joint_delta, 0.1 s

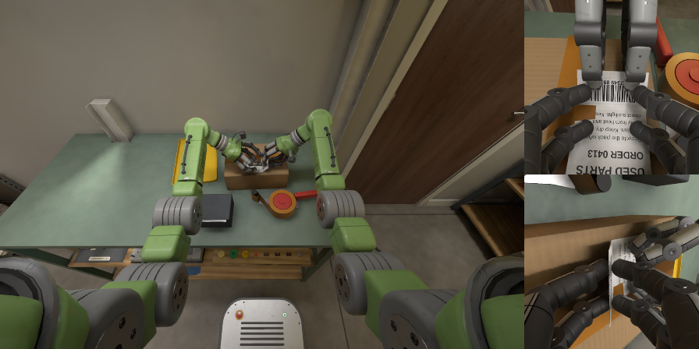R joints -1 31 34 38 87 -125 -38, 634 -21 989, -3 67 -74, -3 74 67, 0, tips 19 -8 147, 18 8 147, -18 7 146, -18 -8 146. L joints 2 24 42 33 90 -118 48, 633 23 992, 3 -77 -64, -100 -4 0, 35, tips 18 25 147, 18 -26 147, -18 -25 146, -18 26 146. Torso joints 739. Base. Head 0 52. Camera 108 0 1579, 61 0 -79, 0 -100 0

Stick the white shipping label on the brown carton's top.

R500503498498500500499514t500491500i500509500m500509500r500490500 L499500493499495505493501t500501500i500500500m500498501r500499500 E499500
